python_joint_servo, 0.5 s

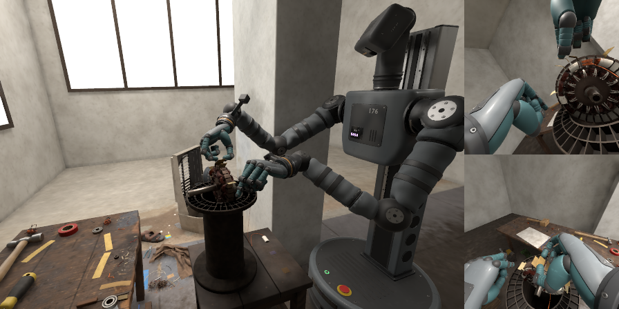R joints 54 13 -12 80 54 -81 20, 580 -50 739, -3 63 -78, 96 23 14, 8, tips 18 30 107, 18 62 108, 6 44 65, -10 42 58, -22 41 53. L joints 31 4 -50 102 -51 -79 62, 556 44 681, 73 23 -64, -61 -19 -77, 0, tips 21 -44 80, 18 -47 124, 6 -44 75, -10 -40 66, -22 -39 60. Torso joints 412. Camera 732 533 935, -29 -92 -28, -95 31 -3
right.servo_j([0.948, 0.228, -0.208, 1.403, 0.940, -1.417, 0.341])
right.gripper.move(0.008)
right.move_thumb(0.018, 0.030, 0.107)
right.move_index(0.018, 0.062, 0.108)
right.move_middle(0.006, 0.044, 0.065)
right.move_ring(-0.010, 0.042, 0.058)
right.move_little(-0.022, 0.041, 0.053)
left.servo_j([0.547, 0.078, -0.872, 1.776, -0.897, -1.373, 1.084])
left.gripper.move(0.000)
left.move_thumb(0.021, -0.044, 0.080)
left.move_index(0.018, -0.047, 0.124)
left.move_middle(0.006, -0.044, 0.075)
left.move_ring(-0.010, -0.040, 0.066)
left.move_little(-0.022, -0.039, 0.060)
torso.move(0.412)

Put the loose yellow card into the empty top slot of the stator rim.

right.servo_j([0.937, 0.228, -0.209, 1.401, 0.938, -1.407, 0.333])
right.gripper.move(0.005)
right.move_thumb(0.017, 0.031, 0.106)
right.move_index(0.018, 0.058, 0.106)
right.move_middle(0.006, 0.044, 0.067)
right.move_ring(-0.010, 0.041, 0.060)
right.move_little(-0.021, 0.040, 0.055)
left.servo_j([0.547, 0.078, -0.871, 1.774, -0.897, -1.372, 1.084])
left.move_thumb(0.022, -0.044, 0.080)
left.move_index(0.017, -0.047, 0.124)
left.move_little(-0.022, -0.039, 0.059)
